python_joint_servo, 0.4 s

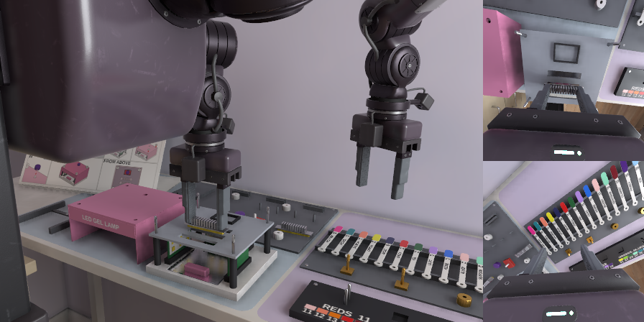R joints 113 45 -127 105 -66 11 -9, 475 -238 142, 0 1 -100, -41 -91 -1, 67. L joints 98 6 -112 122 -68 -5 30, 271 -11 96, 0 0 -100, 11 -99 0, 52. Torso joints 741. Base. Camera -236 -415 375, 81 53 -27, 55 -83 1
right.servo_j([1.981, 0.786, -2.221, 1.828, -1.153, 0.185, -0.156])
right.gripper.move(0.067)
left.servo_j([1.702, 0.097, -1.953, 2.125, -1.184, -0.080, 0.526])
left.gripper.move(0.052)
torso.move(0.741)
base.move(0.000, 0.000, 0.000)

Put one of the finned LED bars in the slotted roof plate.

left.servo_j([1.688, 0.091, -1.969, 2.112, -1.175, -0.095, 0.509])
left.gripper.move(0.042)
